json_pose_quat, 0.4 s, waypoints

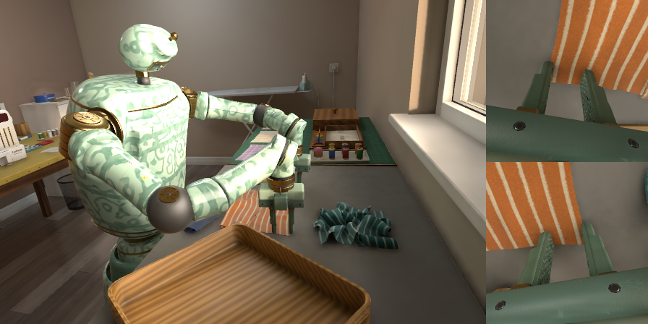R 550 -98 15, -2 3 -100, 99 16 -1, 32. L 532 142 15, -2 -3 -100, -100 0 2, 32. Base. Camera 718 -804 454, -33 89 -33, 94 32 -8
{"right": {"position": [0.550, -0.098, 0.015], "rotation": [0.015, -0.647, -0.762, -0.005], "gripper": 0.032}, "left": {"position": [0.532, 0.142, 0.015], "rotation": [0.018, 0.706, -0.708, 0.001], "gripper": 0.032}, "base": [0.000, 0.000, 0.000]}

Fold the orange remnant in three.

{"right": {"position": [0.549, -0.098, 0.009]}, "left": {"position": [0.532, 0.141, 0.009]}}
